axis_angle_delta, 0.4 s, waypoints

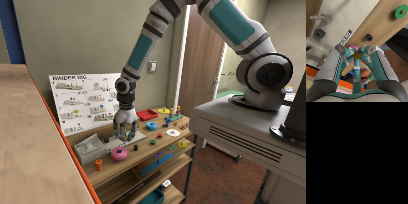R 458 245 84, 0 -1 -100, -97 25 0, 17, tips 0 -18 146, 17 -6 146, 9 13 147, -9 12 146, -15 -5 147. Base. Camera -32 563 458, 68 -66 -31, -68 -73 7

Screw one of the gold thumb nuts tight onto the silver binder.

position: 4.4 11.4 1.4; rotation: 0.02 -0.01 1.00 28.8; gripper: 0.2; thumb: 0.0 1.3 -0.7; index: -1.8 0.6 -1.0; middle: -0.9 -1.7 -1.0; ring: 1.0 -1.3 -1.0; little: 1.9 0.3 -1.1
base: 0.0 0.0 0.0
